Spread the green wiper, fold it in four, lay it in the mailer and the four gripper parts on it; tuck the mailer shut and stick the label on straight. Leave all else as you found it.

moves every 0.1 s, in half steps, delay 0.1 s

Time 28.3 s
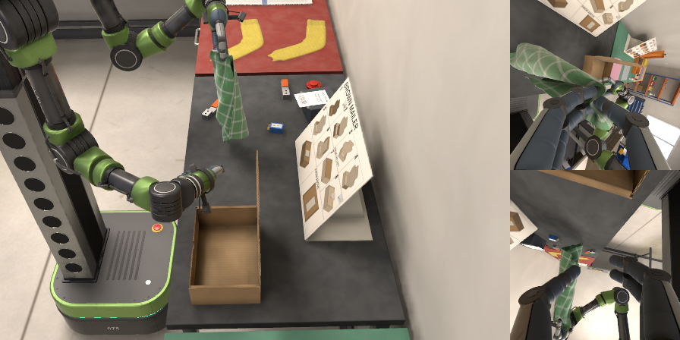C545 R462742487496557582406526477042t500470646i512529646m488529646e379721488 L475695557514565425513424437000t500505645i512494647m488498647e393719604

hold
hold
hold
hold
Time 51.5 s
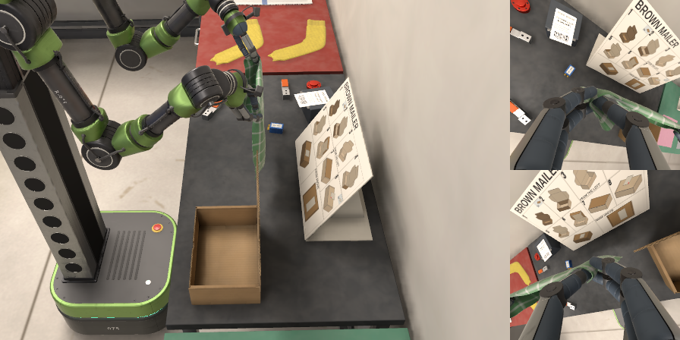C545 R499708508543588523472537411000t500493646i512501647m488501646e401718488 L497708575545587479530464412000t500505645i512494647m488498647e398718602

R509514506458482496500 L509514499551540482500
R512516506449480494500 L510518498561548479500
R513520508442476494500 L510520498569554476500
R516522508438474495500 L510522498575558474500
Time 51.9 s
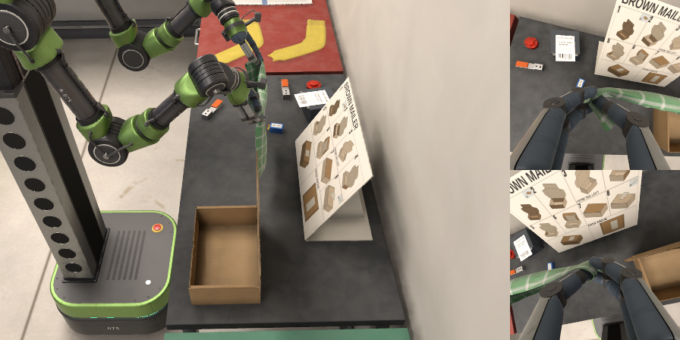C545 R501711508544590504482513402000t500493646i512500646m488501646e405717490 L499711575552585495503492400000t500505645i512494647m488498647e401717601

R516522508437474493500 L510522498575560474500
R513520508441476493500 L510522498572556477500
R510518508447478494500 L509520499565550478500
R509514506455482495500 L507516500555544481500
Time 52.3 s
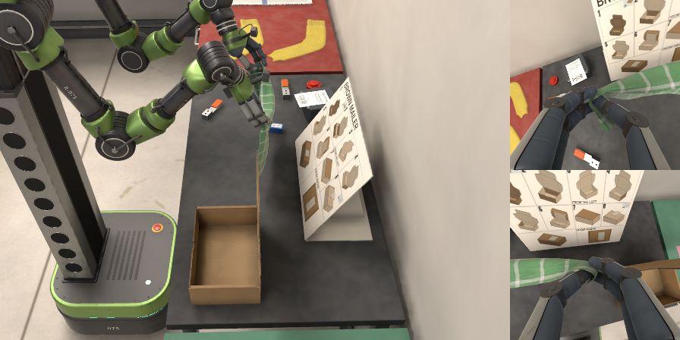C545 R504715508549585480496479402000t500493646i512500646m488501646e407716495 L502715575564576510474534410000t500505645i512494647m488498647e402717598

R508512504463484496500 L506514498546536485500
R505510504472488498500 L504510499535528487500
R502508503479490498500 L503508500526520492500
R501504502486494498500 L500504500515512494500
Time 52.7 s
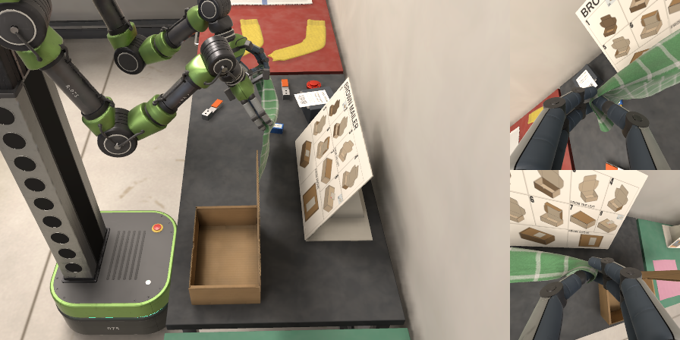C545 R505717509552578467504459409000t500493646i512499646m488501646e407715498 L503717575573567514461558428000t500505645i512495647m488498647e400718596

hold
R498500501497500500500
hold
hold
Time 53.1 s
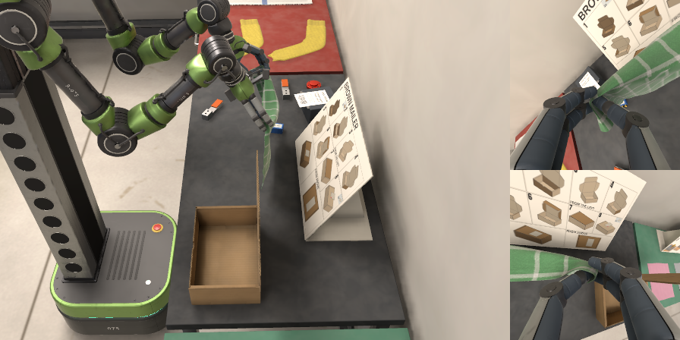C545 R506717509554577464506455411000t500493646i512499646m488501646e407716499 L504718575575565515459562433000t500505645i512495647m488498647e399718596

hold
hold
hold
hold
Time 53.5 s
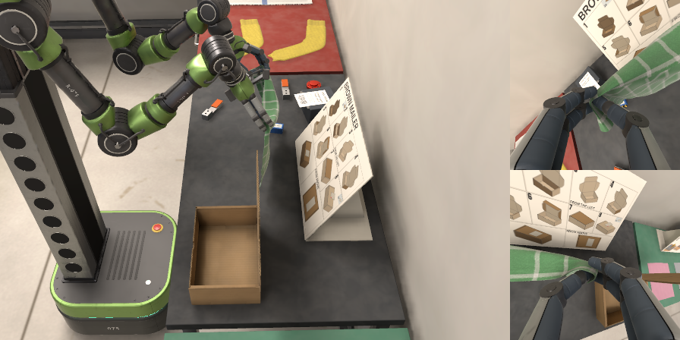C545 R506717509553577464505455411000t500493646i512499646m488501646e407716499 L504718575575565515459562433000t500505645i512495647m488498647e399718596

hold
hold
hold
hold
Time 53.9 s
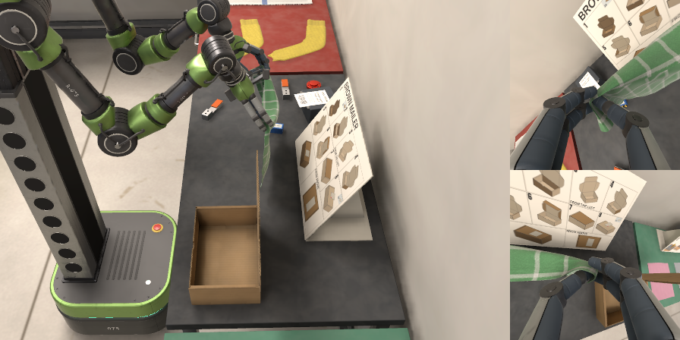C545 R506717509553577464505455411000t500493646i512499646m488501646e407716499 L504717575575565515460562433000t500505645i512495647m488498647e399718596

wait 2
R473528497502500503500 L474530501501500504500
R449560497505498507500 L450560501500500510500
R423588495511498512500 L427588500498500518500
R412598496515498514500 L414598499494500523500
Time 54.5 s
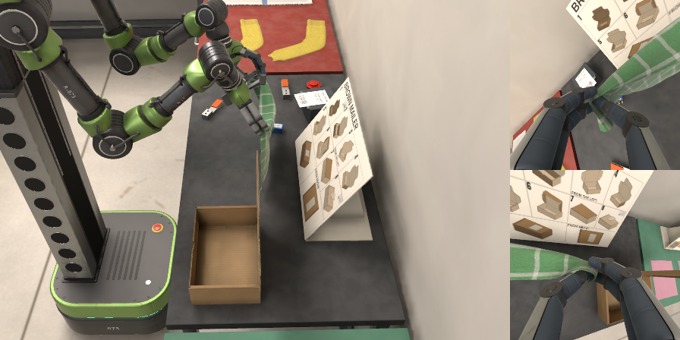C545 R501723509552578466507456410000t500493646i512499646m488501646e403717498 L500723576573567515458561433000t500505645i512495647m488498647e395719597

R406604495519498516500 L408604498494498529500
R406610495518498519500 L410608500493498532500
R408610494519498521500 L410608500491498533500
R409610496519498521500 L410608500491498533500
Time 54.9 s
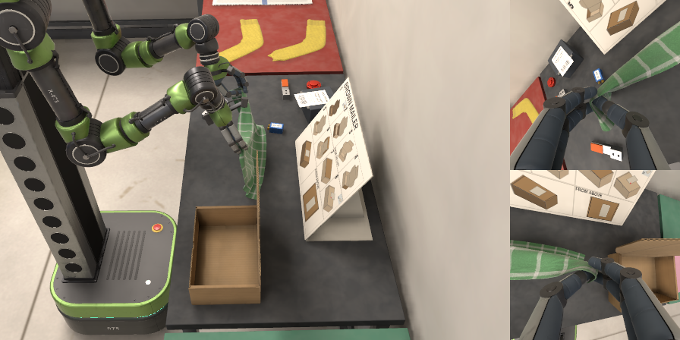C545 R486741508544586474511466407000t500493645i512499646m488501646e387721494 L485741575561578513449551430000t500505645i512495647m488498647e384721600

R407610497521498519500 L407608500491498533500
R404610496521498519500 L407608500491498533500
R404610496521498519500 L407608500491498533500
R406608495518498519500 L410608500491496533500
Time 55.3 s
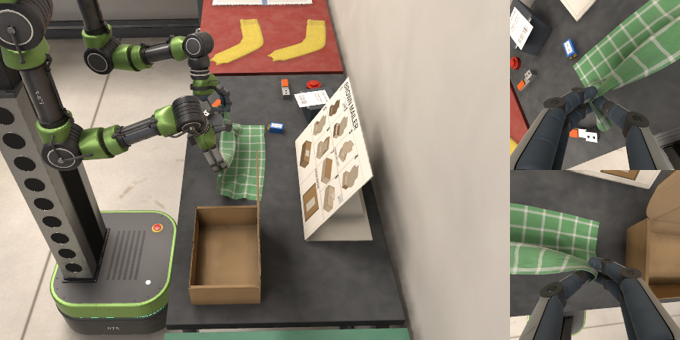C545 R471759508535593485516479404000t500493645i512500646m488501646e372722492 L470759575545589509442537428000t500505645i512495647m488498647e374722602

R411604494517498517500 L411602499493498532500
R416592495516498516500 L417590500492498527500
R427568497 L427568500495498518500
R437544498 L438544499
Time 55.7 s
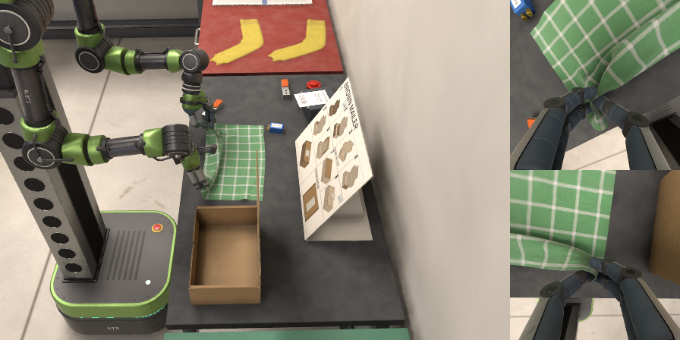C545 R458774507526596494518489402000t500493645i512500646m488501646e360721491 L457774575531595506438525426000t500505645i512495647m488498647e366721604

R446528499 L446528499
R450520498 L453518499
R466512500 L466512500
hold
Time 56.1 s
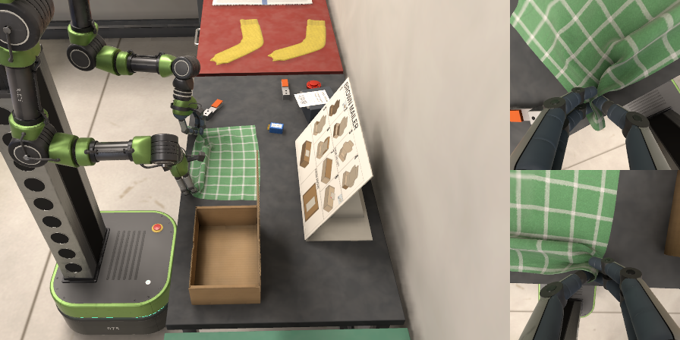C545 R449781507524597496519492402000t500493645i512500646m488501646e352719492 L447780575527596506438522425000t500505645i512495647m488498647e359721606

R493502500 L493502500
hold
hold
hold
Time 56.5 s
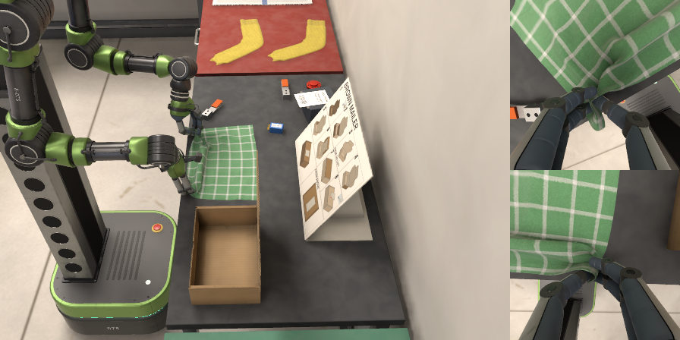C545 R446782507524597496519491402000t500493645i512500646m488501646e350719492 L445781575527596505438522425000t500505645i512495647m488498647e357720606

hold
R499498498t500524485m500481489 L497498502t500476486i500520489m500519489
R499498496t500515491i500492494m500491494 L498498504t500486491i500511493m500510493
R498500494t500496498i500510499m500509499 L497498507t500505498i500495498m500492499
R497500492t500483500i500519501m500523501 L499498508t500516501i500483500m500484500
R497500492t500481501i500518501m500522501 L499498508t500520501i500481500m500485500
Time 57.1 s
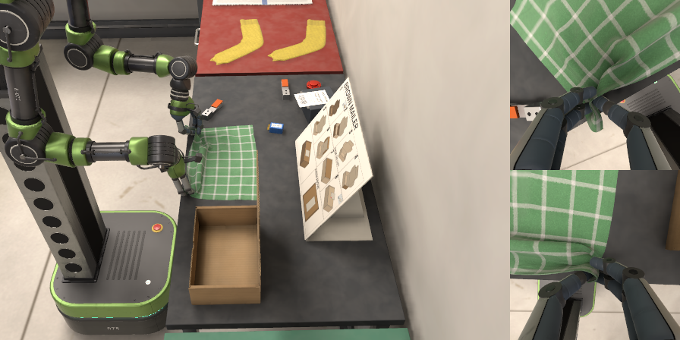C545 R447782506524597496519492402000t500492644i512503645m488504645e350719492 L445781575527596505438522425000t500506643i512492646m488495646e357720606

R497498492t500482502i500520501m500520501 L497498507t500520502i500483501m500481501
R498498494t500492501i500511500m500508500 L497498507t500510500i500492500m500489500
R498498494t500498500i500506500 L497498507t500503500i500498500
R500500493 L499498508t500499500m500498500
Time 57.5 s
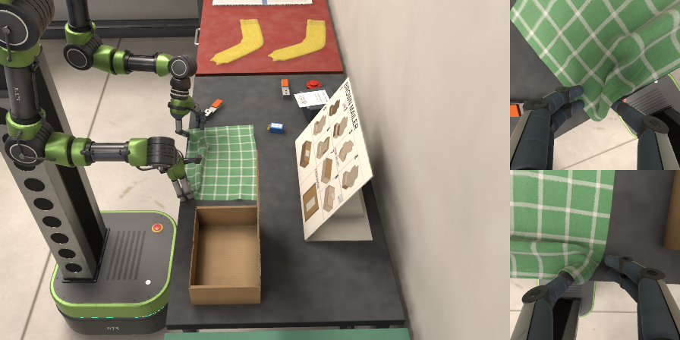C545 R446782505524597496519492402033t500474646i512524646m488525647e350718492 L445781577527596505438522425033t500526645i512475646m488477646e357720606

R500500490 L498498511
R500500483 L500498527
R500496476 L500496542
R503478473 L503480547
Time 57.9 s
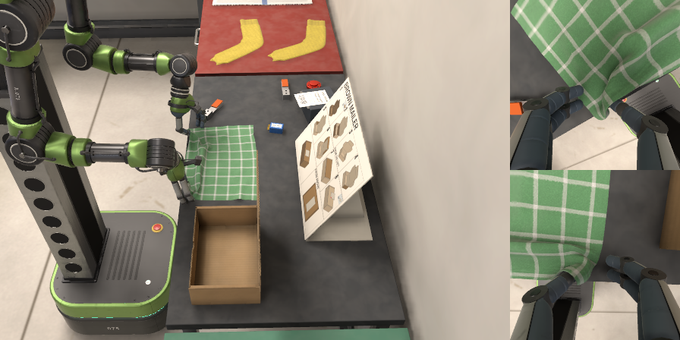C545 R446782504524597496519492402033t500474645i512524646m488525647e350719493 L445781578527596505438522425032t500525645i512475646m488476646e356720606

R508456477t500495500i500505500m500504500 L507458541t500505500i500495500m500495500
R516430484501504502500t500494500i500507500m500506500 L515432528500496500500t500507500i500494500m500493500
R524416493501508502500t500494500m500506500 L525416514498490501500i500494500
R538424502504524502500 L537422504494468502500
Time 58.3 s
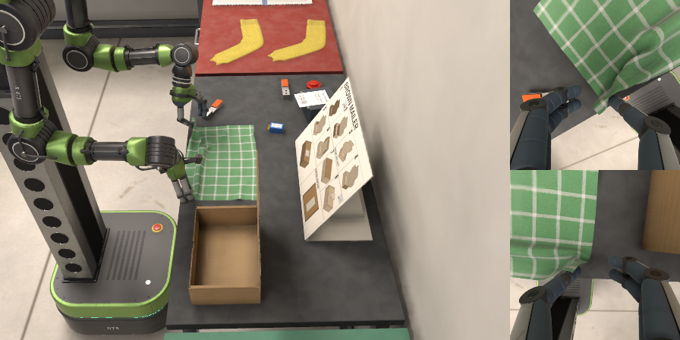C545 R448776500524597496518492402039t500471645i512527646m488527647e352719494 L446775585527596505438522425039t500528645i512472646m488473646e356720604

R549440510510540503500 L549440497488446504500
R556456514512552504500 L557456494483430504500
R560462516515556504500 L561464493481424504500
R561464518512558504500 L561466493481422504500
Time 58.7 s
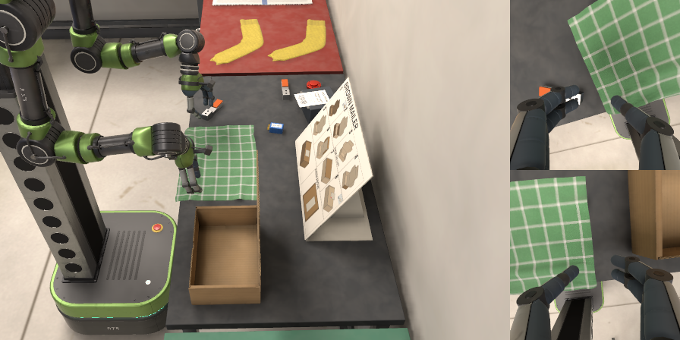C545 R456764501521598496496497400046t500468645i512531646m488531647e358720493 L455764585524597506463515408046t500532645i512469646m488469646e362721603

R561464518514558502500 L561466493481420504500
R560464516514558502500 L560468492481420504500
R560466516514558502500 L560466492480420502500
R560466516514558502500 L560468492481420501500
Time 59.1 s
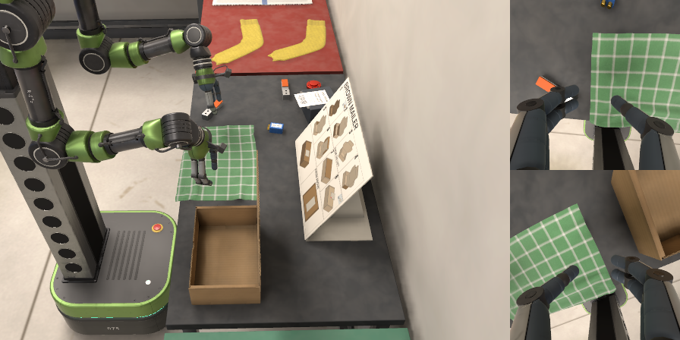C545 R466759504518598497464504407046t500468645i512531646m488531647e365721492 L465759584518598505507504400046t500532645i512469646m488469646e369722602

R561466518514560502500 L563466492481420501500
R561466518514560502500 L561468493482420503500
R558466516512556504500 L559468493482426503500
R541476513510540503500 L540478494487446502500
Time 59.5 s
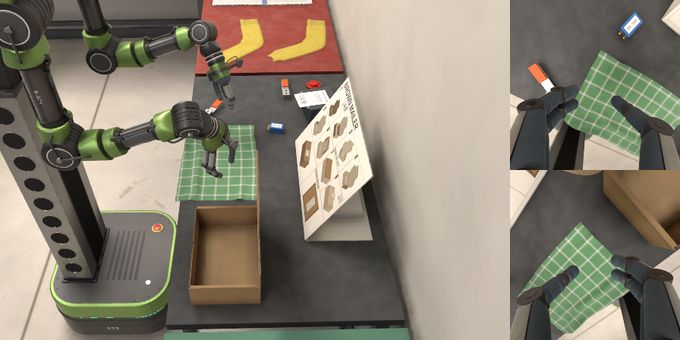C545 R477754506515599499435509425046t500468645i512531646m488531647e372722492 L475753583514599503550495414046t500532645i512469646m488469646e374722602

L522486497
hold
L497496500499498498500
R497498500
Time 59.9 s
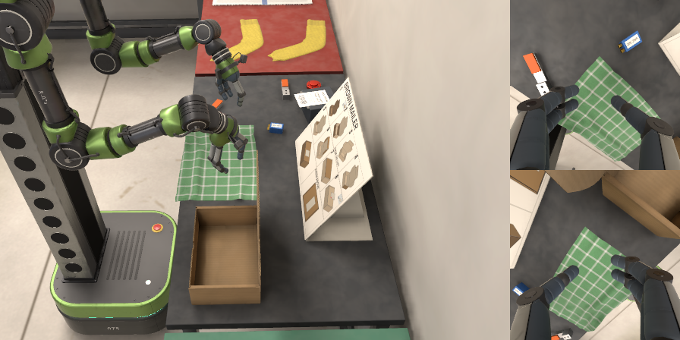C545 R481751508513599500425510434046t500468645i512531646m488531647e377722492 L479751583513599501565492424046t500532645i512469646m488469646e378722602

hold
R487516502500508503500t500499500i500501500m500501500 L489522498500490503500t500501500i500499500m500499500
R463548506498520511500 L469562495499474508500
R440580508500534517500 L444592490498456514500
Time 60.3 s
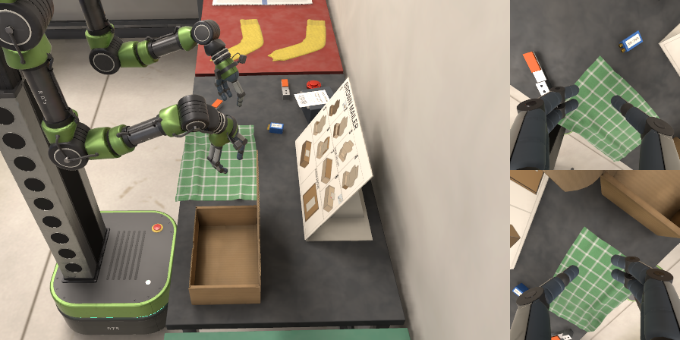C545 R480753508513599500424510436047t500468645i512531646m488531647e377722492 L479753582513599500567492426046t500532645i512469646m488469646e377722602

R426598510503542518500 L426600489495442518500
R433604508504540517500 L426594489494444516500
R449606507504532512500 L440590491496454512500
R469596505502520506500 L462586495497470507500
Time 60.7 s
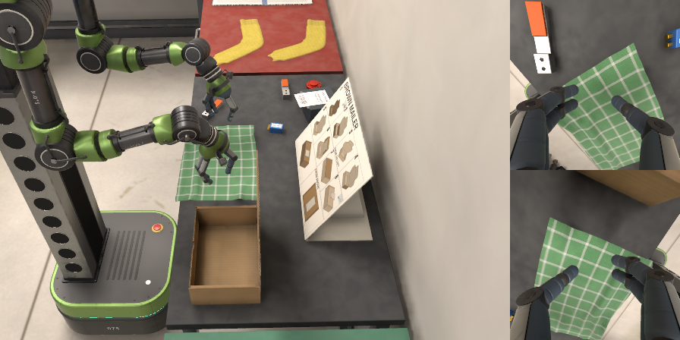C545 R470766509503600499412503452047t500467645i512532646m488532647e368721491 L469767581504600501584497446047t500533645i512468646m488468646e367721603

R485582503500512503500 L480580497
R492558503 L492562499
R496532501 L496536498500498500500
R497512500 L497514500
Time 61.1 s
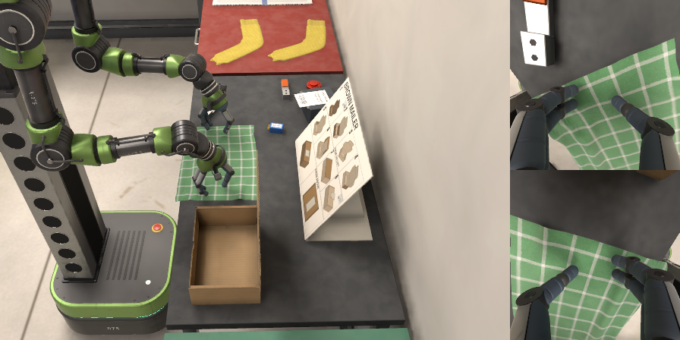C545 R467781510500600500408500461047t500467645i512532646m488532647e365721490 L464781580501600500591499458047t500533645i512468646m488468646e363721604

hold
hold
hold
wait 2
L500498500
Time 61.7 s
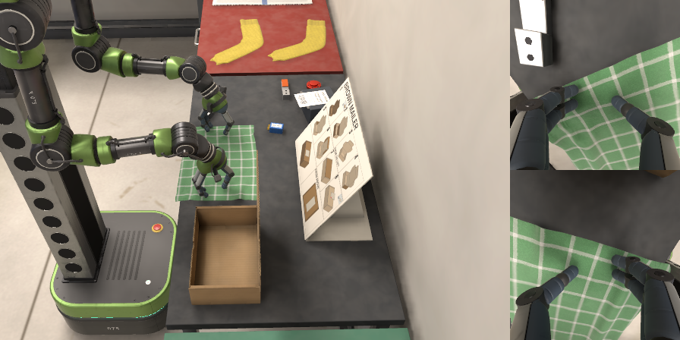C545 R467782510500600500408500461047t500467645i512532646m488532647e365721490 L464782580501600500591499458047t500533645i512468646m488468646e363721604

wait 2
R498500501 L500500500
R498502501 L500504500
R498506501 L500506500
R499508498 L498506501
R499508498 L498506501
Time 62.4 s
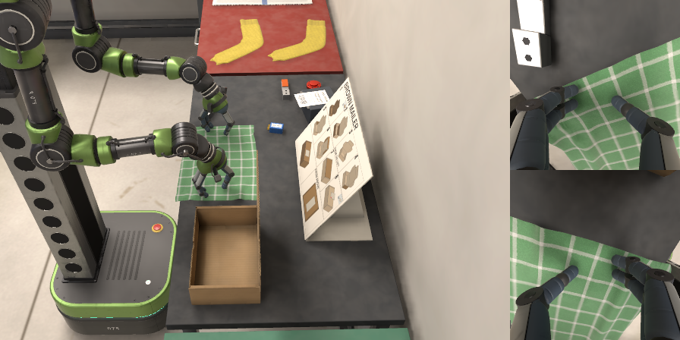C545 R466782510500600500408500461047t500467645i512532646m488532647e365721490 L465783580501600500591499458047t500533645i512468646m488468646e364721604

R497508500
Rt500505500i500496500m500495500 Lt500496500i500504500m500505500
hold
Lt500496500
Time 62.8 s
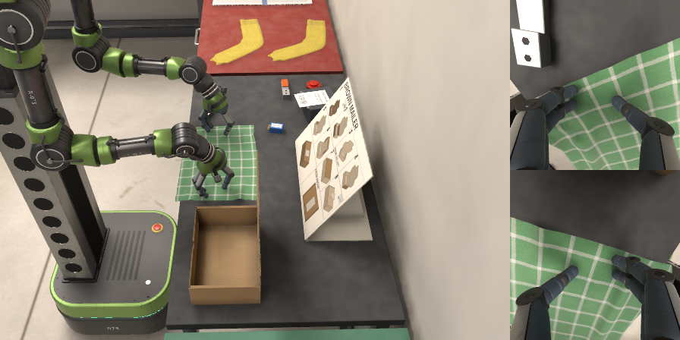C545 R467783510500600500408500461047t500467645i512532646m488532646e365721490 L465783580501600500591499458047t500533645i512469646m488468646e364721604

R500506500t500505500i500496500m500496500 Lt500496500i500504500m500504500
Rt500505500m500496500 Lt500496500i500504500m500504500
Rt500505500i500496500m500496500 Lt500496500m500504500
R497504500t500505500i500496501m500496501 Lt500496501i500504501m500504501
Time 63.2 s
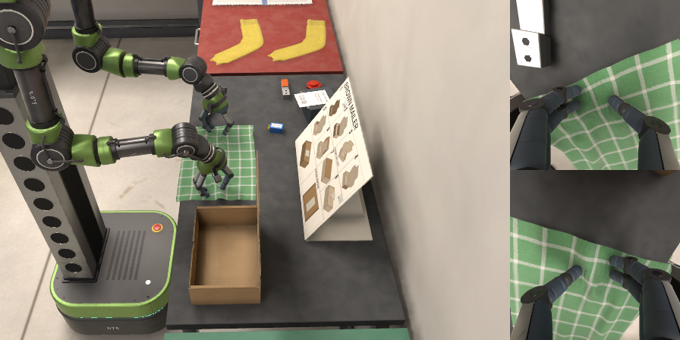C545 R467783510500600500408500461037t500474645i512528646m488527646e366721490 L465783580500600500591500458038t500527645i512473646m488473646e364721604

Rt500505500m500496501 L497504500t500496501m500504501
R497506500t500505500i500496501m500496501 Lt500496500i500504500m500504500
R497506500t500505500i500496500m500495500 Lt500494500i500505500m500505500
Rt500505500i500495500m500495500 Lt500494500i500505500m500505500
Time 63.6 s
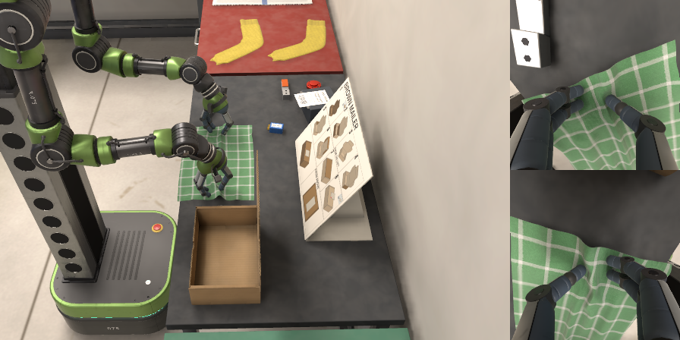C545 R467783510500600500408500461028t500479645i512524646m488523647e365721490 L465783580501600500591499458030t500523646i512476647m488477647e364721604

Rt500505500i500495500m500495500 Lm500505500
Rt500505500m500495500 Lt500494500i500504500m500505500
Rt500505500i500496500m500496500 Lt500494499i500504500m500505500
Rt500505500i500496500m500496500 Lt500494499i500504500m500505500
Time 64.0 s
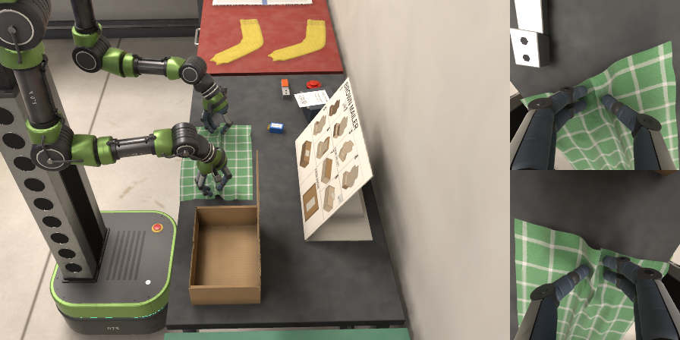C545 R467783510500600500408500461018t500484646i512519646m488518646e365721490 L465783580501600500591499458020t500519646i512481646m488482646e364721604

Rt500505500m500496501 Lt500494499i500504500m500505500
R496508498t500506500i500496501m500496501 L497506502t500495500i500504500m500505500
Rt500505500i500496501m500495500 Lt500496500i500504500m500504500
Rt500506500m500495500 Lt500496500i500504500m500504500
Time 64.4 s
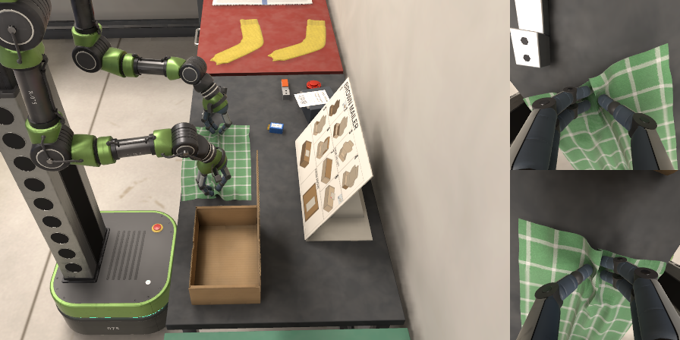C545 R467783510501600500408501461008t500488646i512515646m488513647e365721490 L465783580501600500591499458009t500513645i512486646m488488646e364721604

R496506498t500506500i500495500m500495500 Lt500495500i500504500m500504500
Rt500506499i500495500m500495500 Lt500499500i500504500m500504500
Rt500501499i500495500m500494500 Lt500501500i500504500m500505500
Ri500495500m500494499 Li500504500m500505500
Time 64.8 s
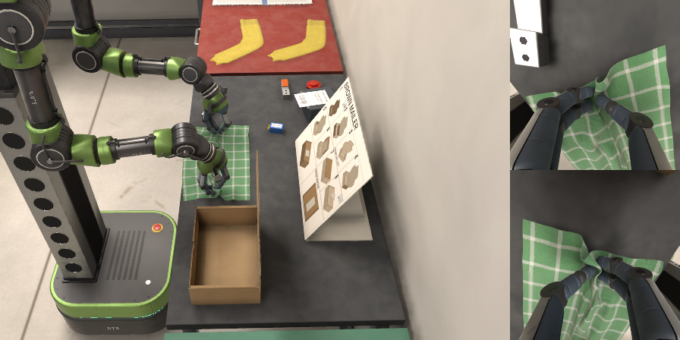C545 R467783510501600500408501461000t500493646i512510647m488509647e365721490 L465783580501600499591499458003t500510646i512489646m488491646e364721604

Ri500494499m500493499 Li500504500m500505500
Ri500494499m500499499 Li500504500m500505500
Rt500502499 Li500504500
R499508498i500494500 Li500504500
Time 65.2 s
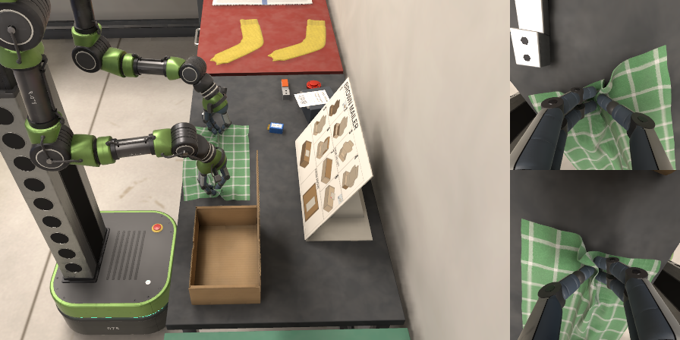C545 R467783510501600500408500461000t500490646i512506647m488506647e365721490 L465783580501600500591499458000t500512645i512494646m488497647e364721604

Rt500506498i500497499m500496499 Li500504500m500503500
Rt500515493i500490495m500488495 L498506501i500501500m500501500
Rt500524487i500484491m500482491 Lt500489496i500507497m500508496
Rt500526485i500481490m500480490 L498506501t500480490i500513493m500515492
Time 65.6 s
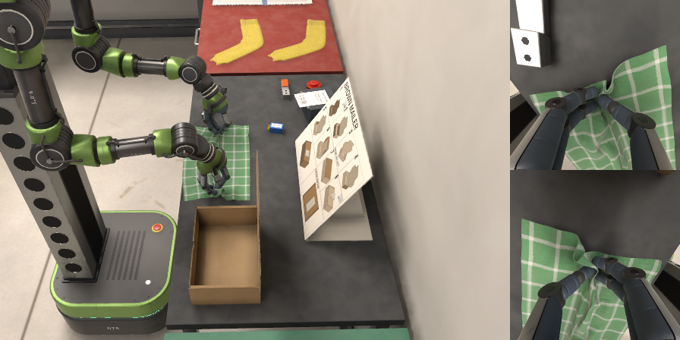C545 R467783510501600500408501461000t500491646i512504646m488505646e365721490 L465783580501600499591499458000t500513646i512496647m488498647e364721604

R496506498m500481490 L498504501t500474485i500518489m500520488
Li500518490m500520489
Ri500482490 Lt500475486
hold
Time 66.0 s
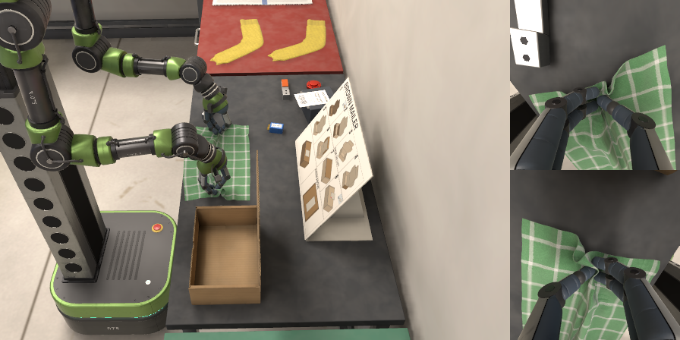C545 R467783510501600500408501461000t500492645i512504646m488504646e365721490 L465783580501600500591499458000t500512645i512497646m488498646e364721604

hold
R499484506 L500482493
R504460512498498501500 L505458487
R519434513494486495500 L521432488501504494500
R533416509488474489500 L535416495502506489500
R544410503482464485500 L546410502501508484500
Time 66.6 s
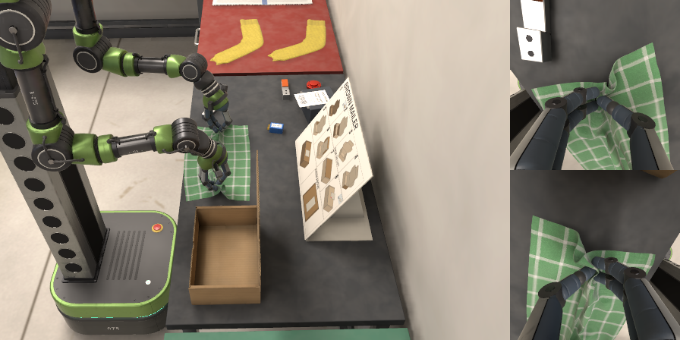C545 R468778511501600499409500459000t500492645i512504646m488504646e366721490 L466778578501600500591499458000t500511645i512498645m488498647e365721604

R552408500481462484500 L554410504502510482500
R563412500484466487500 L564414504501508484500
R572420501489474491500 L573418500502506489500
R584426505494484495500 L585426499
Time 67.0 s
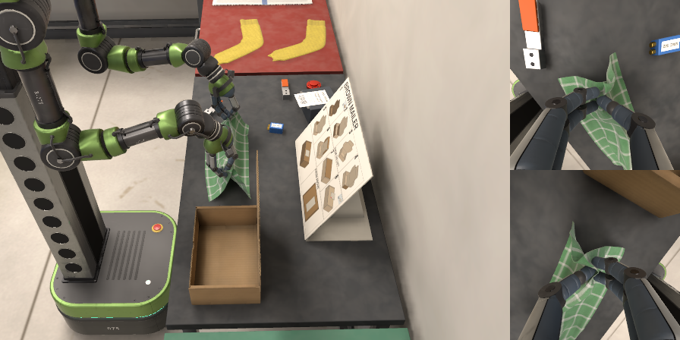C545 R476764512510599490419503441000t500492645i512504646m488503646e372722491 L475763579510599500588491453000t500511645i512498645m488499647e369722603

R585438506 L587438498500502497500
R553466506501500494500 L555468498500500493500
R510502503505504489500 L510502498499500488500
R458538500510508483500 L459538497501500484500
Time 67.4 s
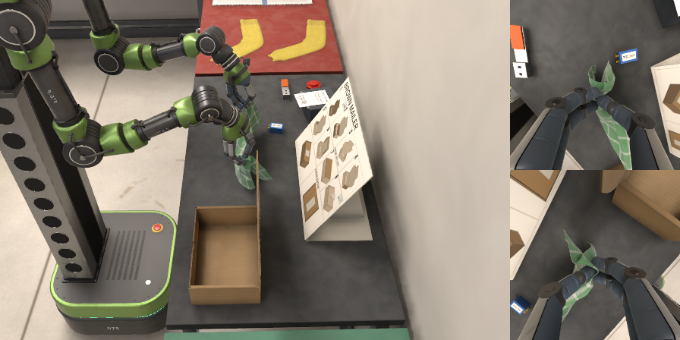C545 R489754512513598488423503436000t500492645i512504646m488503646e386721494 L487754578513599501587489452000t500511645i512498645m488499647e383721601

R426560499513510481500 L426560496501500480500
R410574497514510478500 L410574497501500480500
R407580497514510478500t500524486 L406580498499500478500
R407584497514510478500 L408584498499500478500
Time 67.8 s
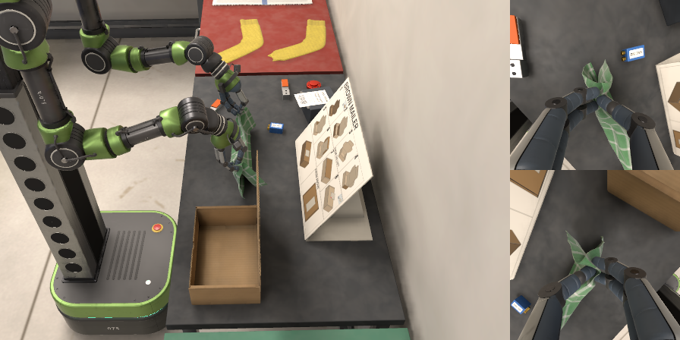C545 R483760512521598493421513440000t500492645i512504646m488503646e371722491 L482759578521598501586482452000t500511645i512498645m488499647e368722603

R409582496512510479500 L410582500501500480500
R414572497512508482500 L416572498500500483500
R423558498508506487500 L424558500501500487500
R434542497504504492500 L434542500
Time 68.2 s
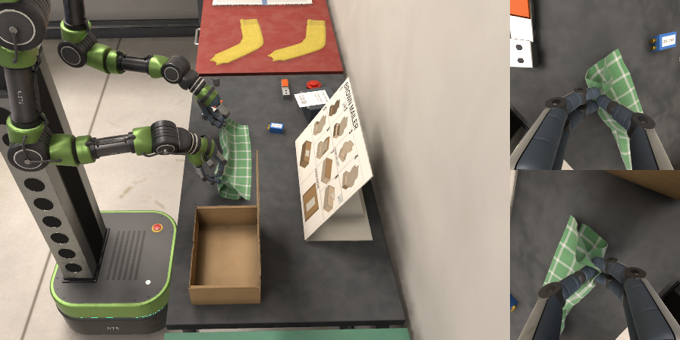C545 R467774512533594499420528446000t500492645i512504646m488503646e350718487 L466774578533594501583471452000t500511645i512498645m488499646e350719609

R447530498502502496500 L446530499499502496500
R464518498 L463518499
hold
R493504500
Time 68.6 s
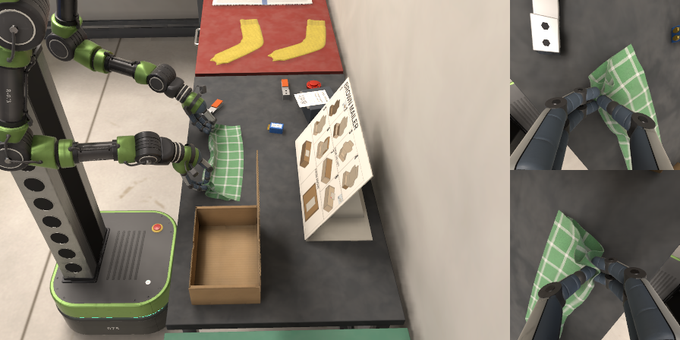C545 R458780512537593501421532448000t500492645i512504646m488503646e341715485 L456780578537593501581468451000t500511645i512498645m488499646e342716613

hold
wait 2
Rt500522487i500484491m500484491 Lt500477488i500515492m500517490
Rt500510493i500495496m500496496 Lt500488494i500503497m500505496
Rt500493499i500511500m500512500 Lt500504499i500487500m500487499
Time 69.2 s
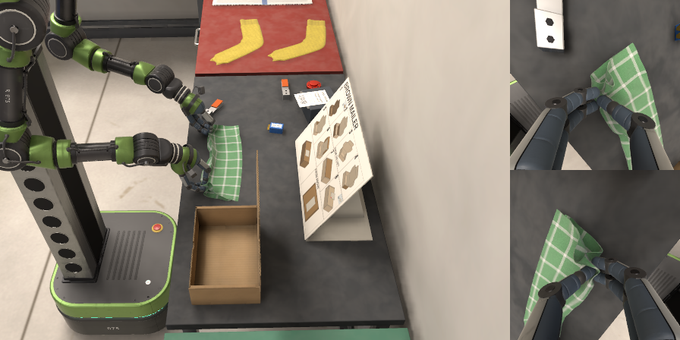C545 R457781512537593501421532448000t500492645i512504646m488503646e340715484 L456781577537593501581468451000t500511645i512498645m488499646e341715613

Rt500484501i500518501m500514501 Lt500513500i500480501m500479500
Rt500481502i500520502m500520502 Lt500516501i500478502m500478500
Rt500487502i500513501m500514501 Lt500512502i500486502m500485501
Ri500505500m500508500 Lt500504501i500494501m500494501
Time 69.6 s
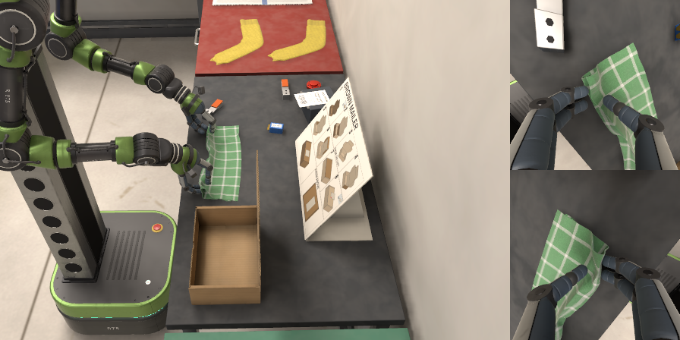C545 R457781512537593501421532448025t500478645i512521647m488519646e340715484 L456781577537593501581468451026t500523645i512480646m488480646e341715613

Rt500499500m500502500 Li500499500
hold
Rt500501500
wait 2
R497500495t500497500i500503500m500503500 L496500505t500503500i500497500m500497500
R491498480m500504500 L489498520
R483490465m500505500 L483490534
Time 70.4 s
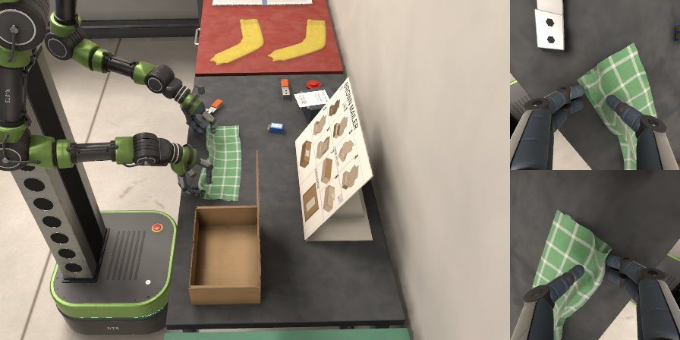C545 R457781511537593501421532448032t500475646i512524646m488523646e340715485 L456781578537593501581468451032t500525646i512476646m488476647e341715613

R481478459 L480478541
R484458463m500502500 L482458537
R491434470m500499500 L489434530
R505418479500500503500 L504418519500500503500
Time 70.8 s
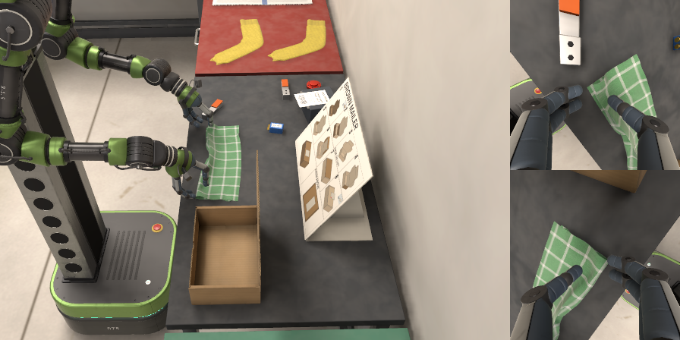C545 R454778506537593501421532448037t500473646i512526646m488527646e336713488 L453778583537593501581468451036t500527646i512474646m488474647e336714611

R530416491500500510500 L529418509501498512500
R553424499499500520500 L553426502501498519500
R573432507498500526500 L574434497501498526500
R583438510498502528500 L584438495501500529500
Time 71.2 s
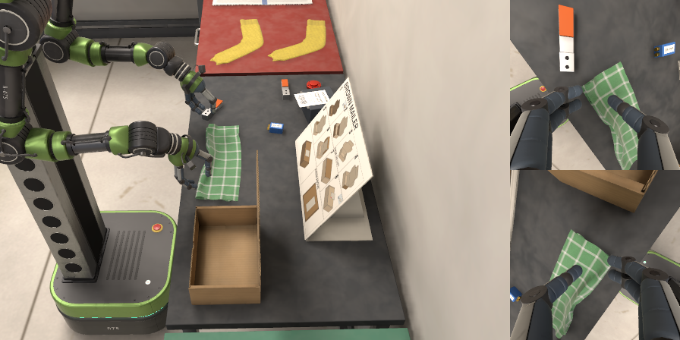C545 R459764504531595501419527448036t500473646i512526646m488526646e339715490 L457764585531595501583473452036t500527646i512474646m488474647e338715608

R588440514499502530500 L589440491499500530500
R577446512500502527500 L577446492498500526500
R550462509 L550462494500500517500
hold
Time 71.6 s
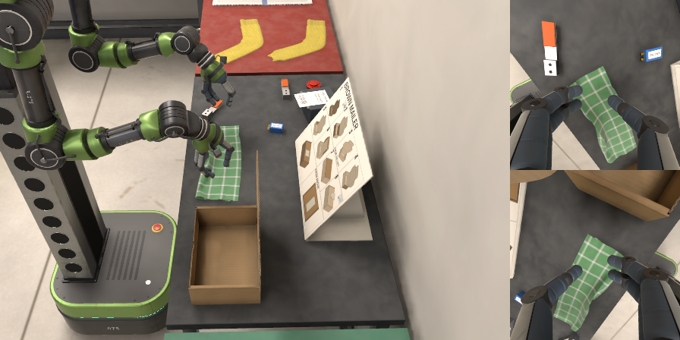C545 R472755506516599500415514448036t500473646i512526646m488526646e362721491 L471755584516599500587486452036t500527646i512474646m488474647e361721604

hold
hold
hold
R497522531500476503500t500497500i500503500m500503500 L495482548486506498500t500502500i500498500m500498500
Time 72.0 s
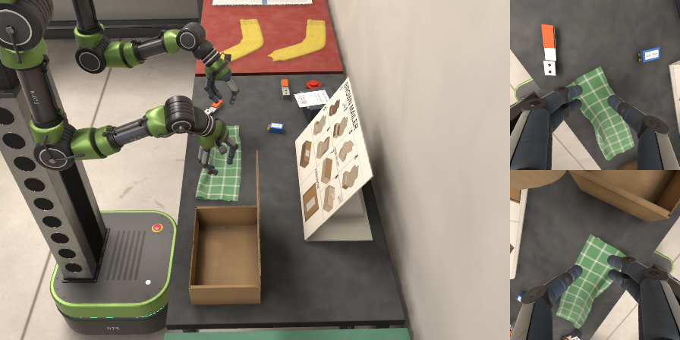C545 R474753506514599500415512449036t500473646i512526646m488526646e368721491 L472753584514599501587488452036t500527646i512474646m488474647e366721603

R495546562496452505500t500494500i500506500m500506500 L492466596470514496500t500507500i500493500m500493500
R491562587496432508500 L489450637459520494500
R487562597494426509500 L485446650455522492500
R489556599496424508500 L485442652454524491500
